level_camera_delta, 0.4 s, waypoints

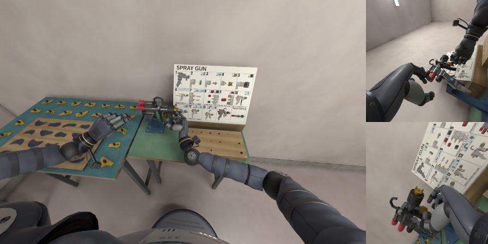R -72 414 417, -85 -27 46, 48 0 88, 13, tips 17 27 106, 18 67 108, 7 44 74, -10 41 64, -22 40 58. L -260 403 375, 49 26 83, -62 78 12, 30, tips 15 -25 125, 24 -70 125, 6 -69 126, -10 -40 66, -21 -40 59. Base. Camera 1393, 0 74 67, 100 0 0

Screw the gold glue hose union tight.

R496499501503514504499t501501500i500499500m500500499r500499502l501500501 L500500500500500500499t500500500m500500500r500500500l500500500 B500500500
